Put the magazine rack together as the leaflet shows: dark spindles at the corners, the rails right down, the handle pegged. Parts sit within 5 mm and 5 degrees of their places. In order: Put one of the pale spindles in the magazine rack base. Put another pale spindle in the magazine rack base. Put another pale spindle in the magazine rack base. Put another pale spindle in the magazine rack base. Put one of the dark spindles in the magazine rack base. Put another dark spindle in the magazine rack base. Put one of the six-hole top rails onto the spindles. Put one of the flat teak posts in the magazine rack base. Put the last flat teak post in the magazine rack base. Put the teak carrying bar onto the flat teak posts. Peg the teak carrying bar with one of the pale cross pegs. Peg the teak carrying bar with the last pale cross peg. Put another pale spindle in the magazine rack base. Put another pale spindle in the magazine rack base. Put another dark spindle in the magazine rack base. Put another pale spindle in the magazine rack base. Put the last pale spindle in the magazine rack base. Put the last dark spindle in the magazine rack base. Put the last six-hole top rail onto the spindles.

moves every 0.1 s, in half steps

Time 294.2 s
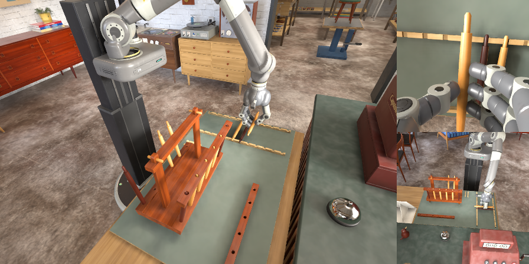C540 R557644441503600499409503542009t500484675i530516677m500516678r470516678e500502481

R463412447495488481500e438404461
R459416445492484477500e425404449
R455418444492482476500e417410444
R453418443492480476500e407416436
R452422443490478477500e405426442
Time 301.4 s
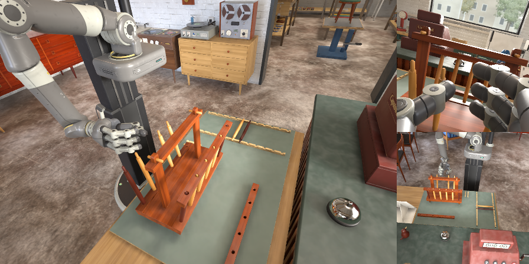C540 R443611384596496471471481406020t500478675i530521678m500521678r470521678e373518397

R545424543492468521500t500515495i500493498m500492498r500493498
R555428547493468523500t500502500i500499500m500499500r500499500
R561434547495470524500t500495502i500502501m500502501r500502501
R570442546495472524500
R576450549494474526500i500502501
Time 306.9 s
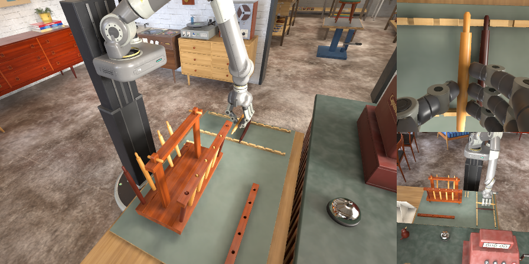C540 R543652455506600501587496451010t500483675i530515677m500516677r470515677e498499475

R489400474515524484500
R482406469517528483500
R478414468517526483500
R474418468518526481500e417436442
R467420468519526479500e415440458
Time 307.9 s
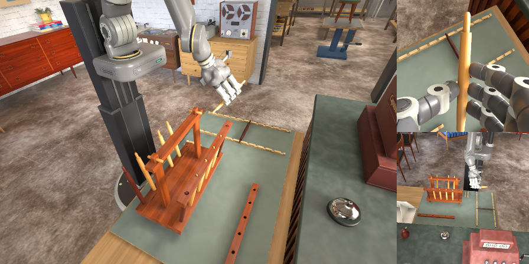C540 R523605436548585520549493413010t500483675i530515677m500516677r470515677e450463451

R426436454519522478500
R422442452519520478500
R417448453519518478500
R413456453518518477500
R409462452518516477500
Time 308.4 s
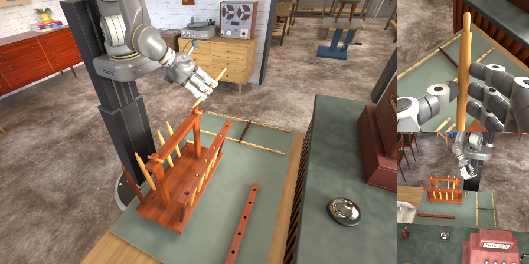C540 R501590423569569521530499405010t500483675i530515677m500516677r470515677e431457453

R407468451516516476500
R406476450516516476500
R403484452514514475500
R402490449512514475500m500485494r500486495
R402498449512514475500
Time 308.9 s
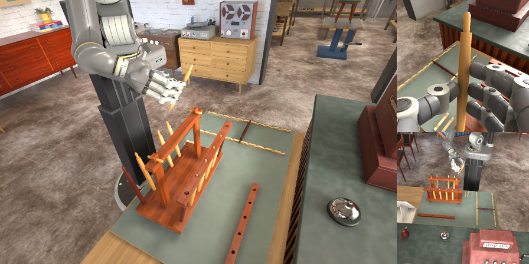C540 R474584409586548515515504401010t500483675i530515677m500516677r470515677e421459442

R402506449510514474500
R404516448506514472500
R407524447505516472500
R410536444503518471500
R418548445501520470500
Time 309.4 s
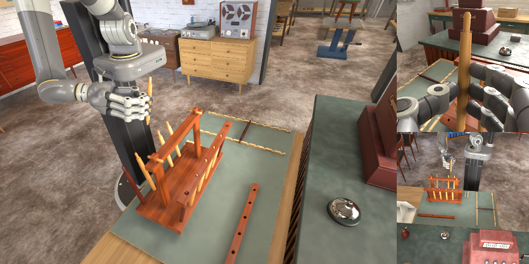C540 R449589394597523502501506400010t500483675i530515677m500516677r470515677e402476417

R435558447498522471500
R454564448496524473500
R475570454493526474500e404618454
R494574459490528475500
R514574465489530479500
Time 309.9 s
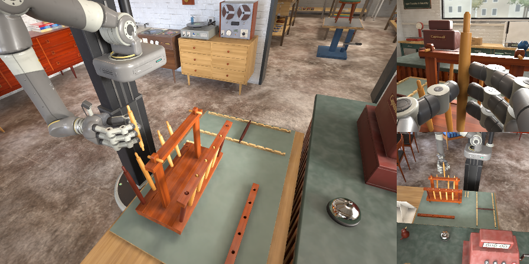C540 R441607380598496478478502402010t500483675i530515677m500516677r470515677e376508401

R531576469490532481500
R546576475493530484500
R556574479494526489500
R546560486496518494500
R528542494501510498500
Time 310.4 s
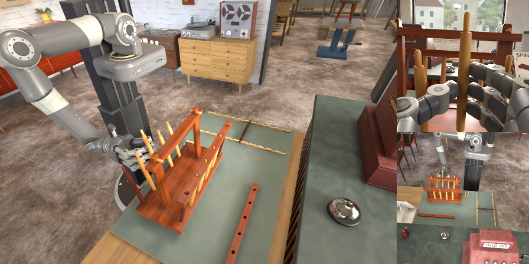C540 R452626373589482458457500410010t500483675i530515677m500516677r470515677e368541395

R513522499
R506508502
hold
hold
hold
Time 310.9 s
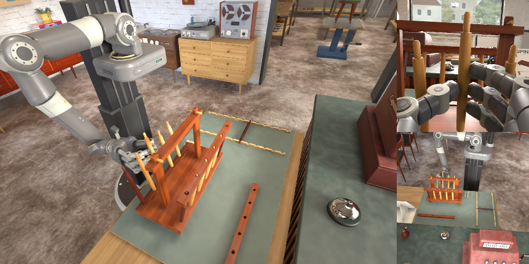C540 R453627373589483457456500410010t500483675i530515677m500516677r470515677e369544394

hold
hold
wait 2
R502508501
R504518500497500501500
R505526498
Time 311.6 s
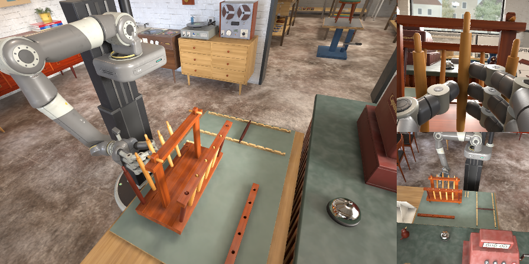C540 R453630373589483457457499410010t500483675i530515677m500516677r470515677e369546394

R506528496
R505526498
R504522500t500524488i500486495r500486494
R503512499
hold
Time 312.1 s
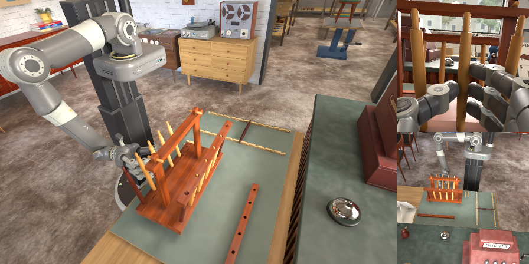C540 R454636373589482457456499410010t500483675i530515677m500516677r470515677e370552394

hold
hold
Rt500513495i500493498m500492497r500493497
R500502500t500501500i500499500m500499500r500499500
Rt500499500i500501500m500501500r500501500
Rt500498500i500503500m500503500r500503500
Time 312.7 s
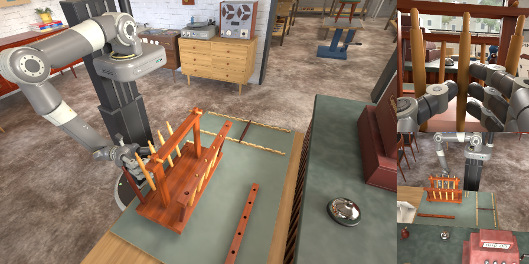C540 R454636373589483457456499410013t500481675i530517678m500517678r470517678e370552394

Rt500497500i500504500m500504500r500504500
R499500502t500494500i500506500m500506500r500506500
R486502508i500505500
R472504513r500504500e489502506
R453500521502500501500t500498500i500502500e479490511
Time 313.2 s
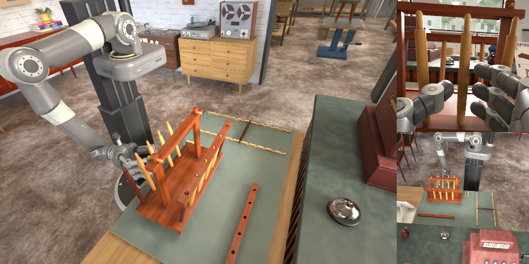C540 R450636375589483457457499410025t500475675i530523678m500523678r470523678e369552394

R445490526505500504500e465472519
R452458520511500511500t500499500e460422525
R463430512517502517500m500501500e460376536
R483424506519502518500e483362534
R497426501521500519500e526362521
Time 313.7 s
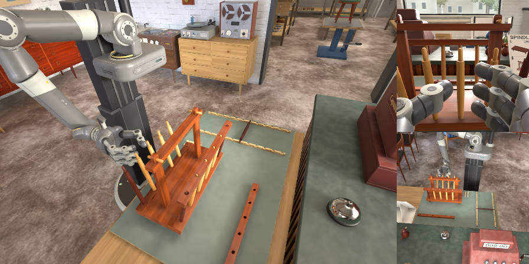C540 R440622379589501454454506411027t500474676i530524678m500524678r470524678e360528402

R506430496521500517500e560362512
R515430495519500516500e567368522
R519430495519502516500e556374543
R521430495520502514500i500499500e548378559
R526434495521500512500t500506498i500497499m500497499r500498499e559388564
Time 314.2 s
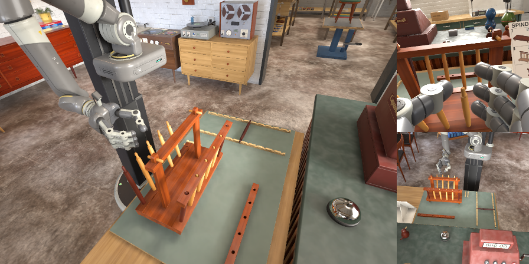C540 R444603377586524456451517414027t500474675i530524678m500524678r470524678e376491412

R530436495521500512500t500501500i500499500m500500501r500501500e580394565
R536436495521502512500t500507498i500496499m500497499r500497499e590400572
R542434497521502512500t500512496i500493498m500493498r500493499
R546436497523504513500t500499501i500501500m500499500r500501501
R555438498525504512500t500502500i500499500m500498500r500499500
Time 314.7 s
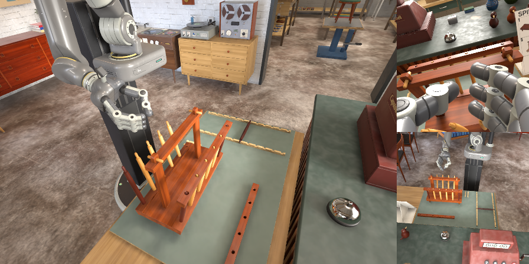C540 R456586376581544461447529421015t500482674i530520677m500520677r470521677e400464434

R566440502528506511500t500493503i500504502m500503502r500502502
R573444505528508511500i500502501m500502501r500501501
R578454509528508511500
R581464512528510511500
R587476519528512511500
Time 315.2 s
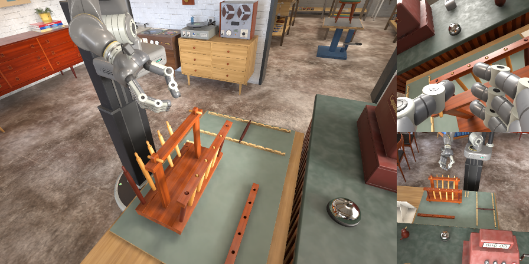C540 R477574379573562470437543435022t500477676i530522678m500522678r470522678e415454458

R591486525529514509500
R595500532529518509500
R594512539529520509500
R590526544526520510500
R587534547522520509500
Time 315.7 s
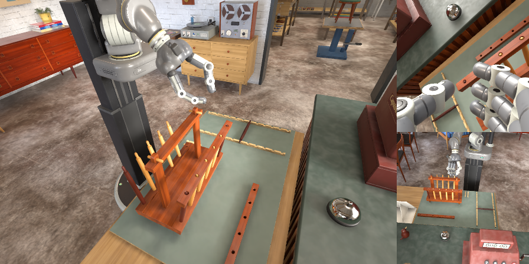C540 R503577389562575477424550460023t500476676i530522678m500522678r470522678e421453462

R583542552521520508500
R576548553520520510500
R559544547516518508500
R542534536510514506500
R531528529509512505500
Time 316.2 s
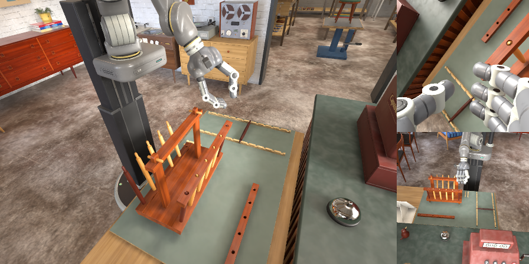C540 R520589401552583479415549480023t500476676i530522678m500522678r470522678e431456455

R530530529509510505500
R530530529507510505500
R528530528506510507500
R525530529506510507500
R529532531507510505500
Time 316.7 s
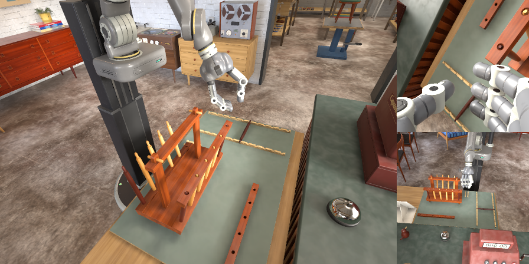C540 R528598410546587480411545492023t500476676i530522678m500522678r470522678e444459456

R528534528508510507500
R525536529508510507500
R527540536508512507500
R527540534507512509500
R530544538507512509500
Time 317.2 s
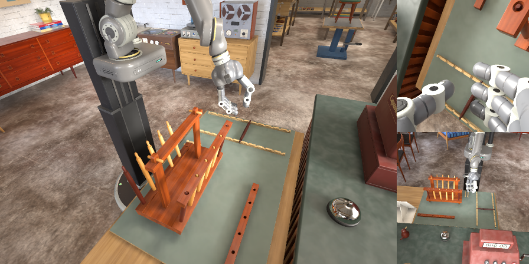C540 R535608418537591483408538505023t500476676i530522678m500522678r470522678e461465465

R532554545509514510500
R532560549510516513500
R537568555511518515500
R536574561511520517500
R534578562512522518500
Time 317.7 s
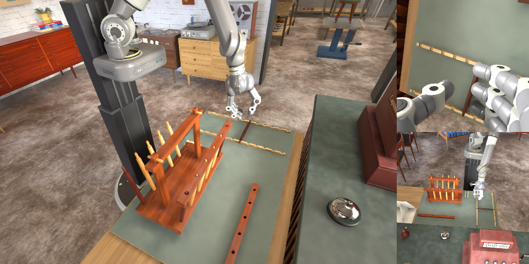C540 R545627434521597488406523525023t500476676i530522678m500522678r470522678e484480482

R532580562514520518500
R528582560514518520500e561586543
R525580557512518518500
R521578556511516515500
R514572546508510512500
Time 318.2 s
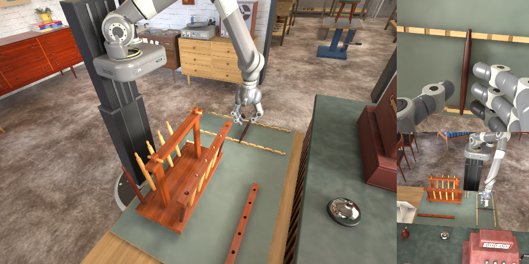C540 R551650450502600498410503543023t500476676i530522678m500522678r470522678e500504495

R508552529506506507500
R504530512
R500512504502500501500
hold
R500500500
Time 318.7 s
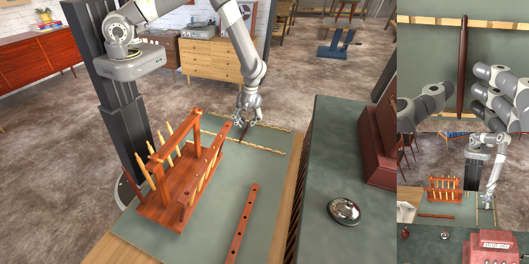C540 R552656453499600500410500544023t500476676i530522678m500522678r470522678e503512496

hold
hold
R501510498
R501524496
R501536498
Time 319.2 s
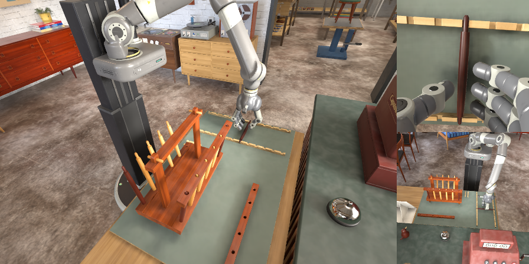C540 R552660453499600500410499544023t500476676i530522678m500522678r470522678e504514495

R501540498
R501532498499502497500
R498522499t500504500i500496500m500496500r500495500
R499510502t500505500i500495500m500495500r500494500
R500504500t500505500i500495500m500495500r500494500
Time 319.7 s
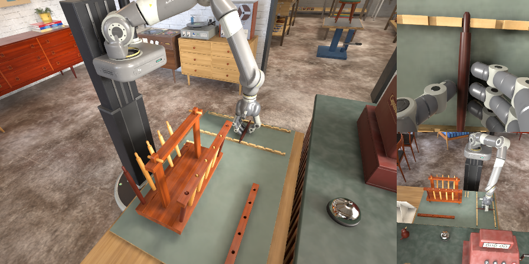C540 R552666453500600500411500545016t500480676i530518678m500518678r470518678e506520494

Rt500505500i500495500m500495500r500494500
Rt500501500i500495500m500495500r500494500
Ri500499500m500499500r500498500
Rt500511496i500495498m500495498r500493497
Rt500523490i500490496m500490496r500488495
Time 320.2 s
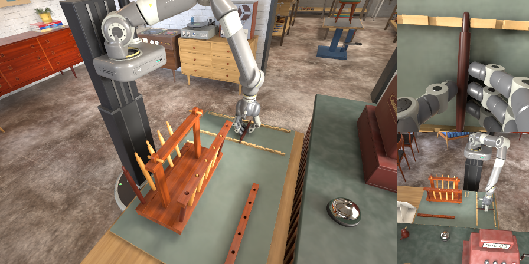C540 R552666453500600500411500545011t500481676i530515678m500516678r470515679e506519494

Rt500530485i500486494m500485494r500485493
R500498500m500485493r500485493
R500486500i500484493m500484493r500484493
R498472499
R490460492498500499500
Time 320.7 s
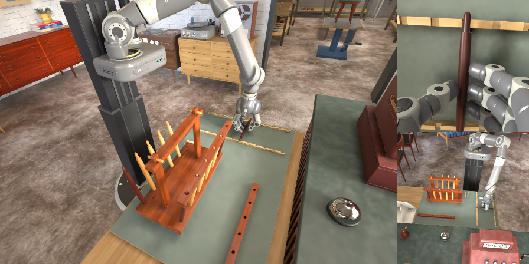C540 R552662452501600499411501545010t500483675i530515678m500515678r470515678e506517494

R481452482493500495500
R461448468485502490500
R441448458476502484500
R427448457470500482500
R421448461468498483500
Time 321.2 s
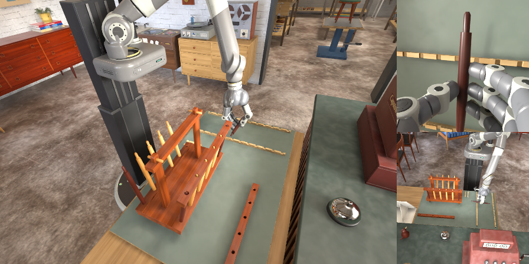C540 R538648442514597480412521543009t500483675i530515678m500515678r470515678e497498495

R419450466466496489500
R418452474464496494500
R422458485462496498500e465464525
R428462493463496503500e474486556
R432468493463498507500e482504585
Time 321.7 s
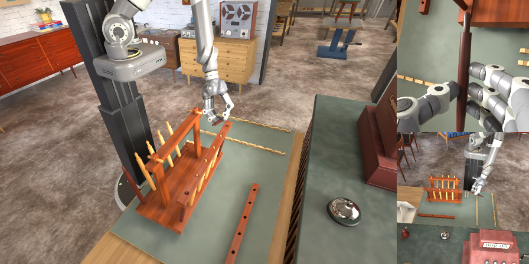C540 R517635436519584450411537528009t500483675i530515678m500515678r470515678e485483496

R438472495462500509500e488520598
R442476495461500511500
R445478492463502513500
R449482489462504515500
R451486487464506516500
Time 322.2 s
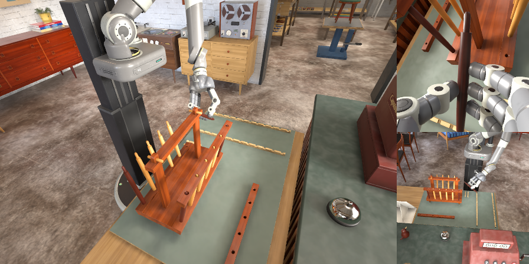C540 R501628433510564424407534517009t500483675i530515678m500515678r470515678e482490519

R455490484464506516500
R456492481464506514500
R457494479464508514500
R459496478466510515500e526570527
R463498475466510515500e532572510
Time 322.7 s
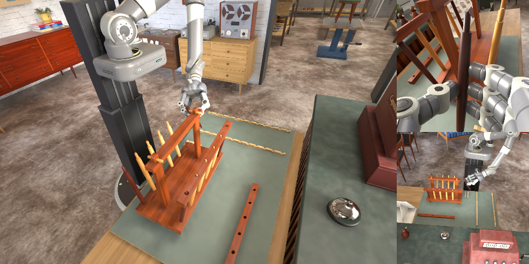C540 R488625427496536407404526514009t500483675i530515678m500515678r470515678e486507531

R463500473466510515500e532582510
R466502472466512515500
R469504471467512513500
R467506468468510511500
R468508466470510510500
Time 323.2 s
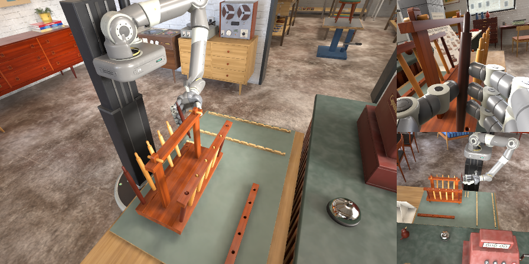C540 R478625419484504401403518517009t500483675i530515678m500515678r470515678e494532534

R476512473478508507500
R486514482488504504500
R494510489
hold
hold
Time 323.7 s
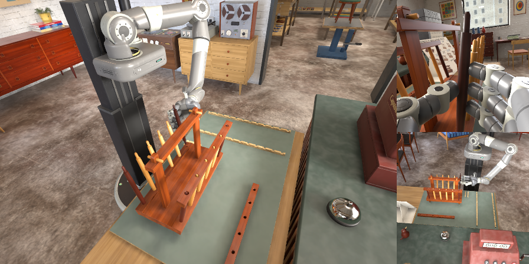C540 R476627415481496402403517518009t500483675i530515678m500515678r470515678e496545533

hold
R503510499499500502500
R505520498
R505526498
R505528498
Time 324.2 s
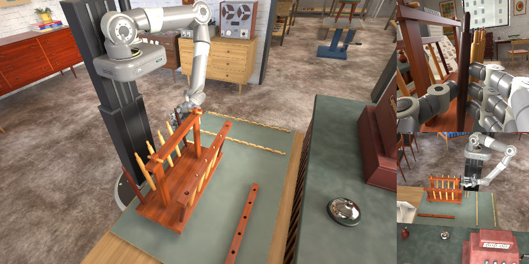C540 R477632415481495402403516518009t500483675i530515678m500515678r470515678e497549532

R503526497
R503522497
R503512499
R500504500
hold
hold
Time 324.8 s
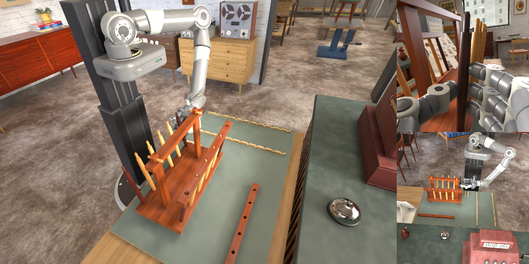C540 R477635415481495402403516518009t500483675i530515678m500515678r470515678e497553531

R500500500t500521490i500488495m500488495r500488495
R500502500t500507498i500496499m500496499r500496499
Rt500499500i500501500m500501500r500501500
Rt500498500i500502500m500502500r500502500
Rt500497500i500503500m500503500r500503500
R501500503t500496500i500504500m500504500r500504500
R503500514t500493500i500506500m500506500r500507500
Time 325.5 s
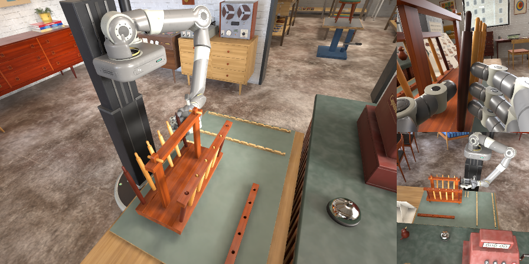C540 R477636415481495402403516518019t500478676i530520678m500520678r470520679e497553531

R506500528t500495500
R515494540501500498500
R525482542505496498500
R541456527513490494500t500499500e490414509
R555432507519484490500
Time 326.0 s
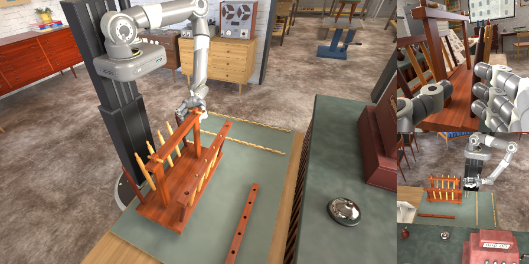C540 R485629424486503401403519514027t500474676i530524678m500524678r470524679e494541535

R562424490522480487500
R565424482525478484500
R567426477525478484500
R570428469525480484500t500497500i500504500m500504500r500503500e468374455
R572432464526482482500e468380438
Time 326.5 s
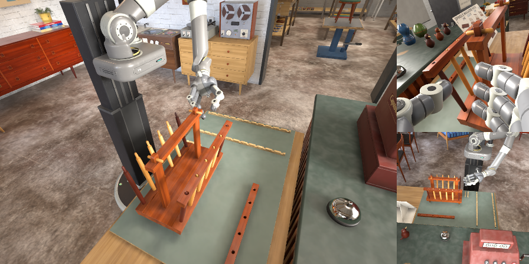C540 R505609418508528404405531502030t500473676i530526678m500526678r470526679e487505529

R577436457527482480500t500497500e465390429
R581444452527484480500e467402419
R580452448529486481500
R581464439530488479500
R580476432531490480500
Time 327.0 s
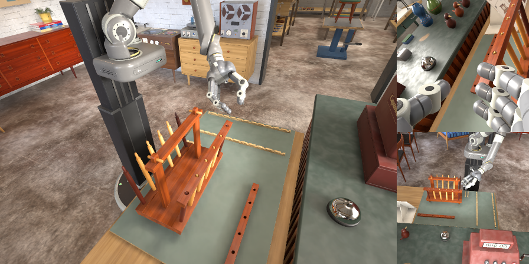C540 R527597403526549417412548502035t500470676i530528678m500528678r470527679e479480506

R575490424534494483500
R568506419536496486500
R557524415536500490500
R543540412537502493500
R530552411537502497500
